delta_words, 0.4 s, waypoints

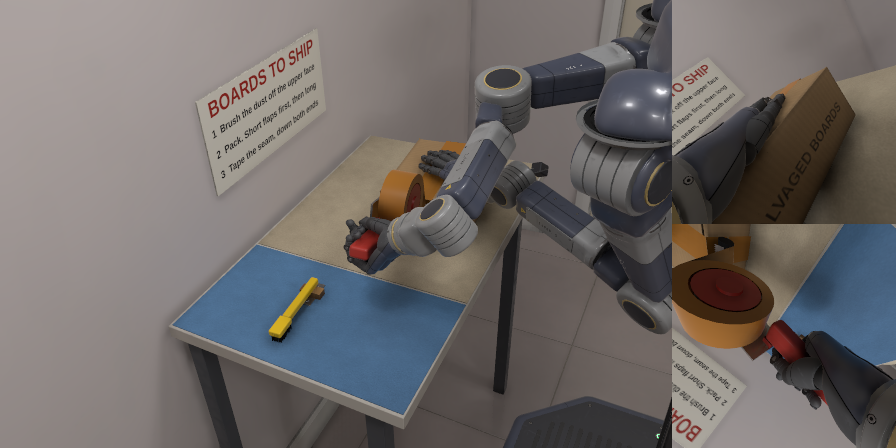R -38 621 891, -80 -5 60, 7 98 17, 0, tips 44 68 103, 20 39 112, 6 28 79, -15 15 70, -21 24 82. L 193 742 1157, -19 89 42, 37 46 -81, 30, tips 56 -104 74, 26 -143 97, 4 -153 102, -18 -145 97, -40 -122 86. Base. Camera 788, -5 57 82, 100 9 0

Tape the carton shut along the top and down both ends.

R left 1 up 2 away 1 tipaway 3 ccw 1 tipright 3t497509492i500494496m500501499r497500494l507502500 L down 10 near 1 tipnear 1 close 1t501501501i500502502m500503503r500502503l499498495 B500500500
